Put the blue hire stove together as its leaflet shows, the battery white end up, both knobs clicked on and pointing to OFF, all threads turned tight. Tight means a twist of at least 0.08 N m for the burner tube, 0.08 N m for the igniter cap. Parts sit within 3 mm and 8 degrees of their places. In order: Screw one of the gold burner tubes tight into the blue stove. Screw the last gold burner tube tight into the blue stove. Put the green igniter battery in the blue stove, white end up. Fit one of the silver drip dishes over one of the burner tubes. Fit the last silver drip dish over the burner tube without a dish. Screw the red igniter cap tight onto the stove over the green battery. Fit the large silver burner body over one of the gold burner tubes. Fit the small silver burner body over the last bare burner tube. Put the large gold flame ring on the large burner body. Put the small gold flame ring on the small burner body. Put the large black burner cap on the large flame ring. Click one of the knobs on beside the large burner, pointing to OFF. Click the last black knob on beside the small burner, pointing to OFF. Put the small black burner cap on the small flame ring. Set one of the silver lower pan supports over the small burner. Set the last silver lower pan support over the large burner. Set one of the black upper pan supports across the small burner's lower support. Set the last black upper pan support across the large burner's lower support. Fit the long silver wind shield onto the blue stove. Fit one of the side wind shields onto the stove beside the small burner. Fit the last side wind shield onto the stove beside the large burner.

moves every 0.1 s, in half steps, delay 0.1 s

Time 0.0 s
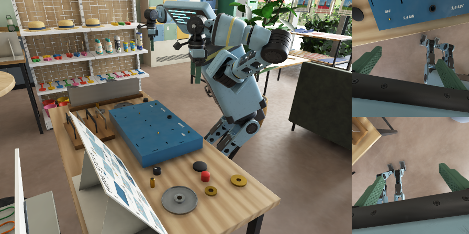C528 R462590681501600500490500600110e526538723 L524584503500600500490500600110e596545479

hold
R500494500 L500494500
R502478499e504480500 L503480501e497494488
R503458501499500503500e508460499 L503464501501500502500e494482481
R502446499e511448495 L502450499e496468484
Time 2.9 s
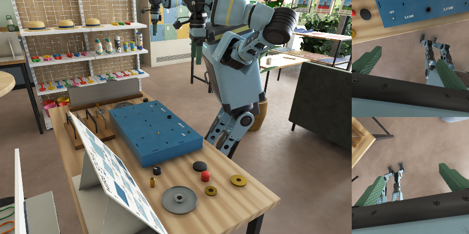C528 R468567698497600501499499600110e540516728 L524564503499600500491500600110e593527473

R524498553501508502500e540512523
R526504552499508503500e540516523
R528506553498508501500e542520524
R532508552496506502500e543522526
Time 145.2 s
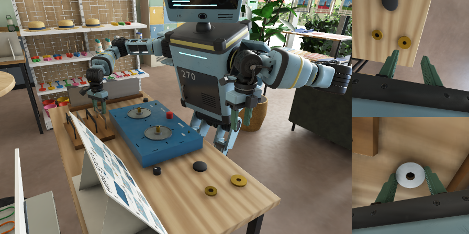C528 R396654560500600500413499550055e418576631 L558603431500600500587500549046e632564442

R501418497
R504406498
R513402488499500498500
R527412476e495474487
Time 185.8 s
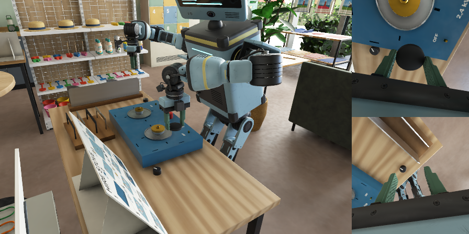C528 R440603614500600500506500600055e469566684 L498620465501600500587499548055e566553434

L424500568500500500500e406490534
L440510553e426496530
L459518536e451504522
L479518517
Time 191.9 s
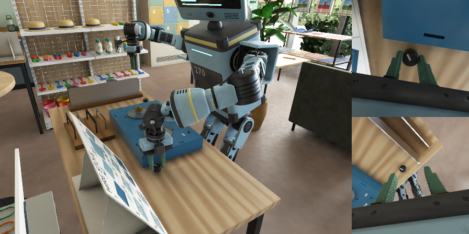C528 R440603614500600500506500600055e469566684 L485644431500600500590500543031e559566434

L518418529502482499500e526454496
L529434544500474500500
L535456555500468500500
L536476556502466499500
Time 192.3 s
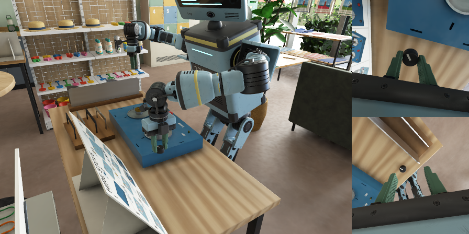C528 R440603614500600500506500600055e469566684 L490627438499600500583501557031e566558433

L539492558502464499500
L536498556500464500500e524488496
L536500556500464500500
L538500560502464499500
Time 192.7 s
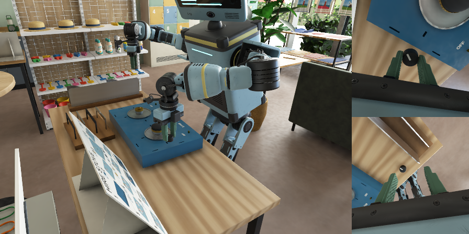C528 R440603614500600500506500600055e469566684 L498625451500600500564500577031e572556432

L539500558502466499500
L536500556500466500500
L537500558500464500500e508494499
L537500558502464499500e506492500
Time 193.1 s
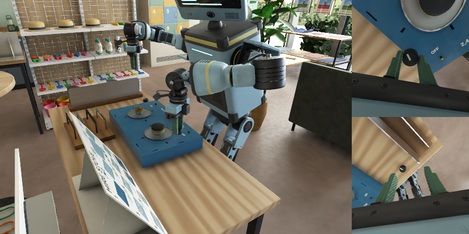C528 R440603614500600500506500600055e469566683 L507625464500600500541500591031e575555431

L539500558502466499500e504494500
L535500555500466500500e499492503
L529512544501472497500e496498500
L519518531502482499500
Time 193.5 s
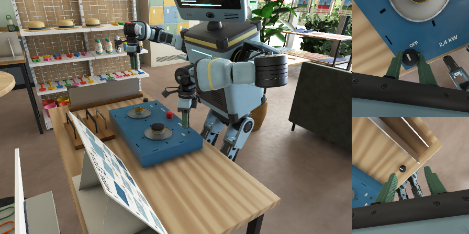C528 R440603614500600500506500600055e469566684 L515626476501600500516500599031e575554432

L511524517502490499500
L502520506
L500512500
hold
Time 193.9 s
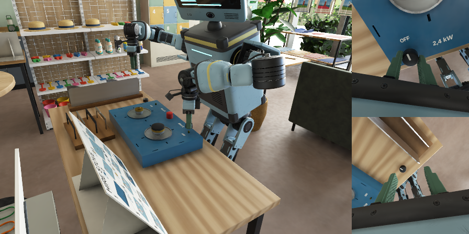C528 R440603614500600500506500600055e469566683 L517630479501600501510499599031e574556431

hold
hold
L499506498
L499512498501500502500
L499514498
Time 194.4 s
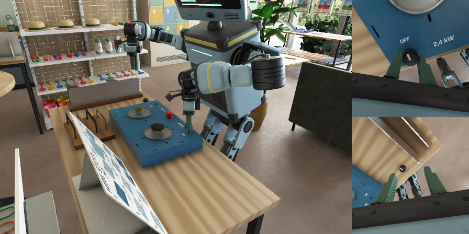C528 R440603614500600500506500600055e469566683 L517631479501600501510499599031e574557431

L499512498
L500512500
L500510500
L500506500
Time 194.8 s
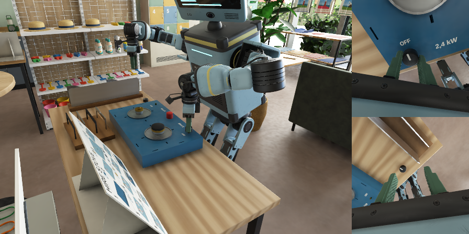C528 R440603614500600500506500600055e469566683 L517634479501600501510499599031e574558431

hold
hold
hold
L500506500
L500510500
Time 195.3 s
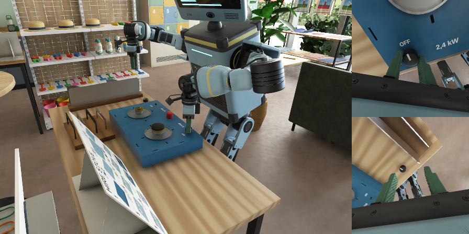C528 R440603614500600500506500600055e469566683 L517634479500600501510499599031e574558431

L500512500
L500512500
L500514500
L500518500
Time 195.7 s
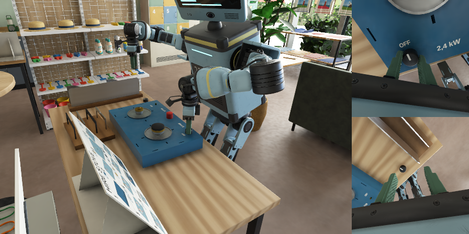C528 R440603614500600500506500600055e469566683 L517636479500600501510499600031e573559431

L500518500
L500518500
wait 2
L500512500
L500506500
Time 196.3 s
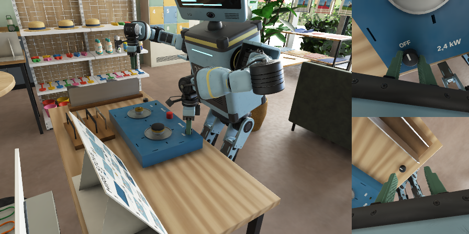C528 R440604614500600500506500600055e469567683 L517636479500600501510499600031e573559431

L500500500
L500496500
hold
hold
hold
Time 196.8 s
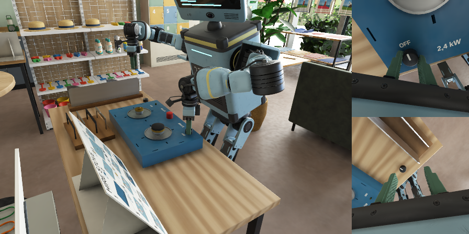C528 R440603614500600500506500600055e469567683 L517636479500600501510499600031e573559431

hold
L500496500502500499515
hold
hold
L500500500
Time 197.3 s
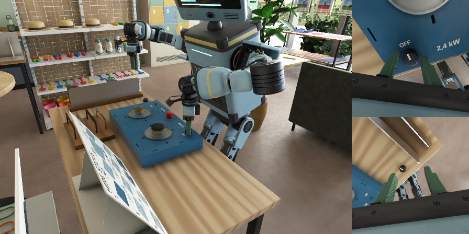C528 R440603614500600500506500600055e469566684 L517635479500600502510498600046e574559431

R505508496500486500500 L500486500
R514522488500464500500 L500460500e506476504
R523534482500444500500 L500436500e509464507
R526540479500432500500 L500422500
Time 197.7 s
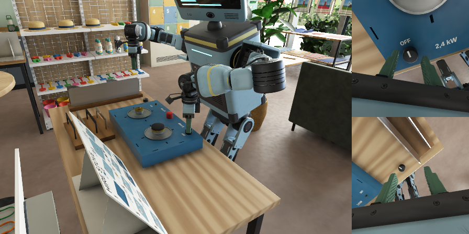C528 R442606612500600500487500599055e469567683 L517629479500600502510498600046e576554431

R529544475500426500500 L503416497500498500500
R528546473500424500500 L507412486500492500500
R529544475500424500503 L520420470499484498500
R531546474500424500500 L534436451499474498500
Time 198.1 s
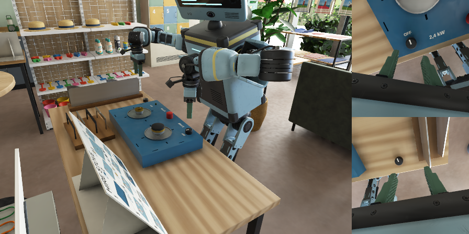C528 R448616607500600500436500576055e467568681 L518610476500600502506498600046e583549432

R527550476501430502500 L542458439497466499500
R525556477501434502500 L548480433497464499500e576518501
R522570480500440500500 L549492430500462500500e579526502
R518586486500452500500 L547498431500462500500e573532504
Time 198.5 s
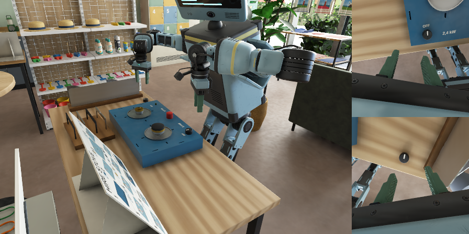C528 R454628602500600500406500533058e463572678 L528603463500600501480499598046e600553432

R513582490500468500500 L545500432497462499500
R507568495500484500500 L547502431497462499500
R502542499500494500500 L544500439497466499500
L535500449497474499500
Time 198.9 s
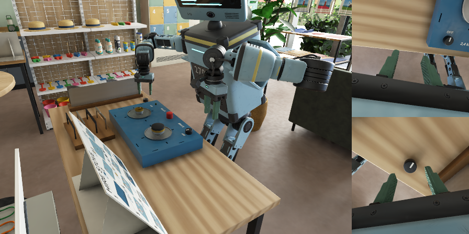C528 R456645600500600500401500512058e461576676 L538602448500600501453499588046e614560434

R500502500 L523500467498482501500
L509500485500492500500
hold
hold
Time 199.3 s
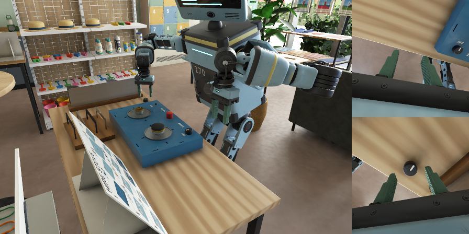C528 R457646600500600500401500512058e461576676 L542602442500600500444500583046e617563434

hold
hold
R500516500e497496497
R500530500
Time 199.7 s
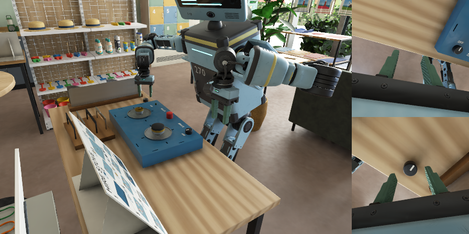C528 R457647600500600500401500512058e461576675 L542602442500600500444500583046e617563434

R499530498
R500526500
R500516500
hold
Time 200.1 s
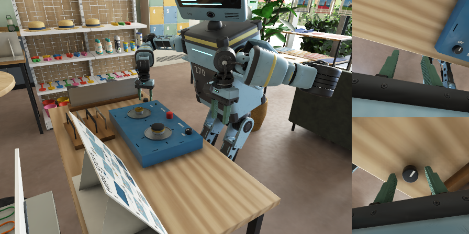C528 R456652600500600500401500512058e460577674 L542602442500600500444500583046e617563434

hold
R500500500500500500460
R500500500500500500460
R500500500500500500460
R500500500500500500460
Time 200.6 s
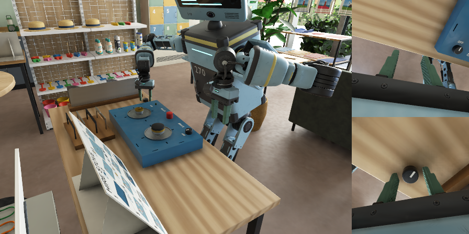C528 R457653600500600500401500512035e460577674 L542602442500600500444500583046e617563434

R500500500500500500469
hold
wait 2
R500472500
R502442499
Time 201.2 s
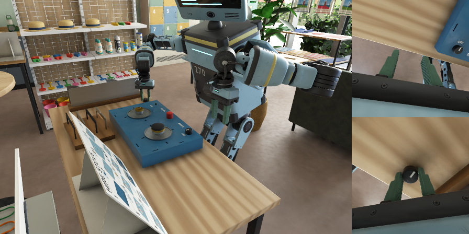C528 R457652600500600500401500512031e461576675 L542602442500600500444500583046e617563434

R503418492
R508408482500502500500
R517414458500504500500
R527434435499506498500e453478439
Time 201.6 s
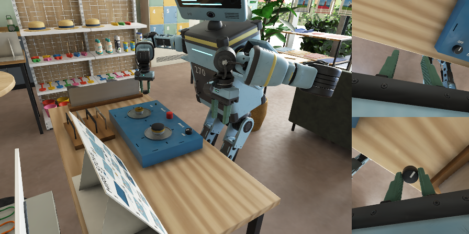C528 R458634597499600500401500513031e459572673 L542602442500600500444500583046e617562434

R532462415499506498500
R537482407500508500500
R541494401500508500500
R541500401499508498500
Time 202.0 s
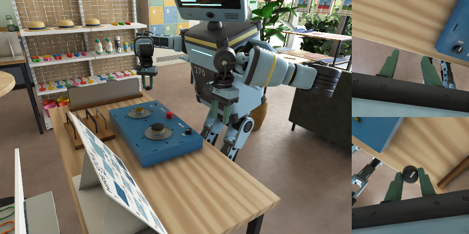C528 R465626578500600500402500519031e446570650 L542602442500600500444500583046e617563434

R540500402499510498500e470496380
R539502406500508500500
R530510427498506501500
R521520452497504499500
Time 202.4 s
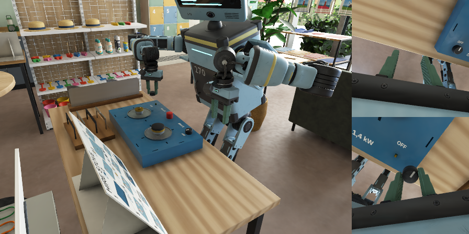C528 R474627557500600501403500525031e441570626 L542602442500600500444500583046e617562434

R508522477
R502522495
R498512501500500500500
hold
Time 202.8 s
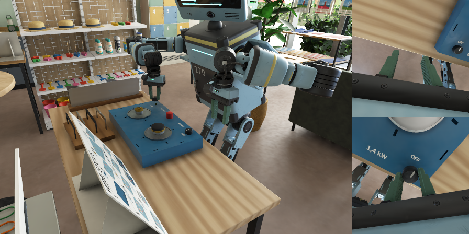C528 R476631553501600500403501526031e441573623 L542602442500600500444500583046e617563434

hold
hold
R504506500
R509512501500498500500
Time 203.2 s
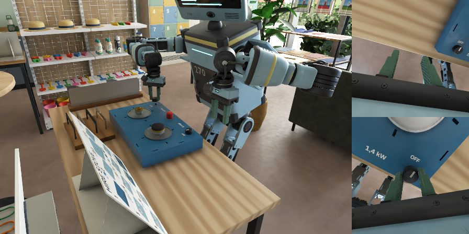C528 R476632553500600500403500526031e441573622 L542602442500600500444500583046e617563434

R506512500
R502510499
R500512500
R500514500
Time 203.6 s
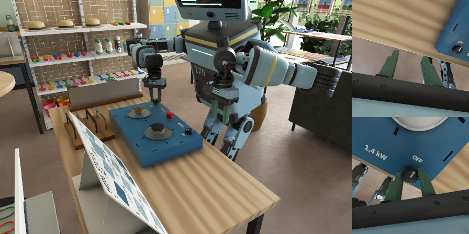C528 R477634553500600500403500525031e441575622 L542602442500600500444500583046e617563434

hold
hold
hold
R500506500
R500512500
